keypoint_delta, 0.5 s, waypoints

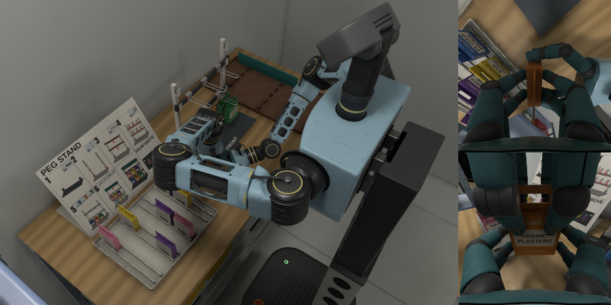R -57 1110 823, -93 23 -28, -29 -1 96, 68, tips 18 -42 131, 19 43 131, -19 43 131, -19 -43 131. L -60 1072 822, 0 100 0, 96 0 30, 17, tips 19 16 131, 19 -17 131, -19 -17 131, -19 16 131. Base. Camera 2015, 0 77 63, 100 0 0

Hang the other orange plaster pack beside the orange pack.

R500500500495500518506500482t500509499i500488499m500488499r500512499 L500500500505500501496500499t500503500i500497500m500497500r500504500
